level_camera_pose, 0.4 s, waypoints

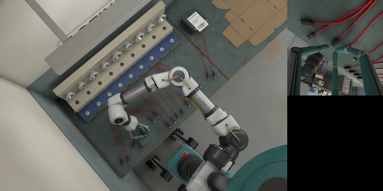R -1 1491 54, 46 85 -26, 48 0 87, 14, tips 0 -26 199, 6 4 200, -6 4 200. Base. Camera 1525, 0 98 18, 100 0 0
R500873264546585474548500587014t500500500i500500500m500500500 B500500500

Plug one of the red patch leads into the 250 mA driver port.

R499874264546585473550500587013i499500500m501500500
